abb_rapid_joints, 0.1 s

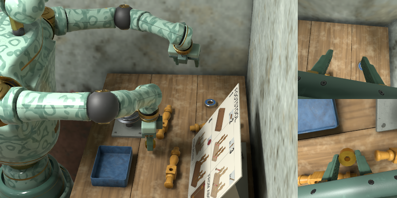R joints 108 10 -122 89 -100 70 -128, 495 -38 812, -1 1 -100, -5 100 1, 36. L joints 91 28 -76 75 112 -147 -3, 617 283 938, 9 49 -87, 98 -19 -1, 66. Torso joints 258. Base. Camera 659 -1313 1992, -10 79 -61, 100 8 -5
T_ROB_R: MoveAbsJ [108.4,10.4,-121.8,88.9,-99.9,70.3,-128.5], vmax, fine, tool0;
T_ROB_R: g_MoveTo 36.4;
T_ROB_L: MoveAbsJ [91.0,27.9,-75.9,74.6,112.3,-147.3,-3.1], vmax, fine, tool0;
T_ROB_L: g_MoveTo 66.1;
Set_torso [258.3];
Set_base [0.0,0.0,0.0];

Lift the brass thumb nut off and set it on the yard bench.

T_ROB_R: MoveAbsJ [104.8,10.5,-123.1,86.1,-101.3,67.9,-126.5], vmax, fine, tool0;
T_ROB_R: g_MoveTo 24.3;
T_ROB_L: MoveAbsJ [91.0,28.0,-76.0,74.6,112.3,-147.3,-3.0], vmax, fine, tool0;
Set_base [-0.1,0.0,0.0];
